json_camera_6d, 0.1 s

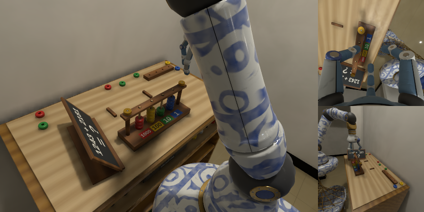R 112 -136 670, -9 75 66, 52 60 -61, 57, tips 0 -37 147, 32 18 146, -32 17 147. Base. Camera 570, 10 -76 -64
{"arm": {"position": [0.112, -0.136, 0.670], "rotation": [0.848, -0.289, 0.445, 0.523, 0.596, -0.609], "gripper": 0.057, "thumb": [0.000, -0.037, 0.147], "index": [0.032, 0.018, 0.146], "middle": [-0.032, 0.017, 0.147]}, "base": [0.000, 0.000, 0.000]}

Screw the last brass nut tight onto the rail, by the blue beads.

{"arm": {"position": [0.112, -0.137, 0.666], "rotation": [0.848, -0.287, 0.446, 0.524, 0.590, -0.615], "gripper": 0.059, "thumb": [0.000, -0.037, 0.147], "index": [0.032, 0.018, 0.146], "middle": [-0.032, 0.018, 0.147]}, "base": [0.000, 0.000, 0.000]}
